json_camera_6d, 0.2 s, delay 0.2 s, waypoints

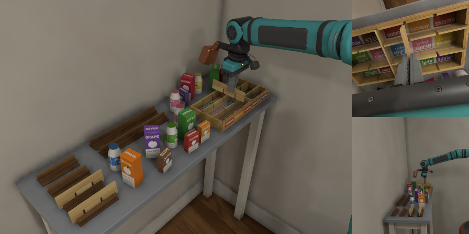R 212 -109 1155, -3 80 60, -68 42 -60, 3. Camera 685, 0 -81 -58
{"arm": {"position": [0.212, -0.109, 1.155], "rotation": [0.731, 0.429, -0.531, -0.682, 0.419, -0.600], "gripper": 0.003}}

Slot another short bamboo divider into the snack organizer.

{"arm": {"position": [0.211, -0.103, 1.161], "rotation": [0.733, 0.430, -0.528, -0.680, 0.423, -0.599], "gripper": 0.000}}
